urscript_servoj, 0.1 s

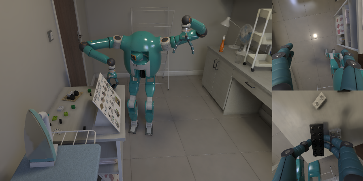R joints 88 76 -85 133 -104 72 0, 358 -217 797, 1 0 -100, -19 -98 0, 26, tips 0 -22 144, 12 21 146, -12 21 146. L joints 86 114 -28 117 -61 102 -52, 359 379 1152, 22 0 -97, 0 -100 0, 126, tips 0 75 145, 12 -74 147, -12 -74 147. Torso joints 427. Base. Camera 1831 260 1618, -86 -15 -49, -17 99 -1
servoj([1.5410, 1.3298, -1.4826, 2.3131, -1.8197, 1.2485, -0.0058]) # right
rq_move(203) # right
set_thumb([0.000, -0.022, 0.144]) # right
set_index([0.012, 0.021, 0.146]) # right
set_middle([-0.012, 0.021, 0.146]) # right
servoj([1.4965, 1.9965, -0.4825, 2.0428, -1.0700, 1.7865, -0.9039]) # left
rq_move(0) # left
set_thumb([0.000, 0.075, 0.145]) # left
set_index([0.012, -0.074, 0.147]) # left
set_middle([-0.012, -0.074, 0.147]) # left
set_torso([0.427])
set_base([0.000, 0.000, 0.0000])

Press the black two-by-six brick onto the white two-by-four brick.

servoj([1.5257, 1.4476, -1.4371, 2.2430, -1.7213, 1.2295, 0.1012]) # right
rq_move(232) # right
set_thumb([0.000, 0.000, 0.135]) # right
set_index([0.012, 0.003, 0.139]) # right
set_middle([-0.012, 0.003, 0.140]) # right
set_base([0.000, 0.000, 0.0001])
